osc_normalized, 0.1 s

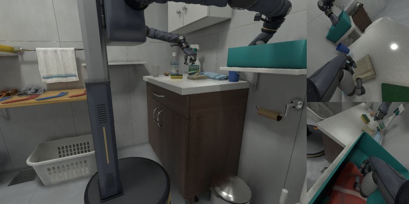R 594 -326 979, -2 -22 -98, 9 97 -22, 0, tips 17 35 106, 19 57 106, 6 45 63, -10 43 56, -22 42 51. L 579 168 962, 11 1 -99, -8 100 0, 24, tips 17 -20 106, 16 -75 108, 6 -43 74, -10 -40 66, -22 -39 59. Base. Camera -162 -812 1000, 38 89 -26, 91 -41 -3

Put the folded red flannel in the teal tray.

[0.001, 0.002, -0.010, 0.011, -0.002, 0.000, 1.00, 0.000, 0.000, 0.000, 0.000, 0.000, 0.000, 0.000, 0.000, 0.000, 0.000, 0.000, 0.000, 0.000, 0.000, 0.000, 0.000, 0.000, 0.000, 0.000, 0.000, 0.000, 0.48, 0.000, 0.000, 0.000, 0.000, 0.000, 0.000, 0.000, 0.000, 0.000, 0.000, 0.000, 0.000, 0.000, 0.000, 0.000, 0.000, 0.000, 0.000]
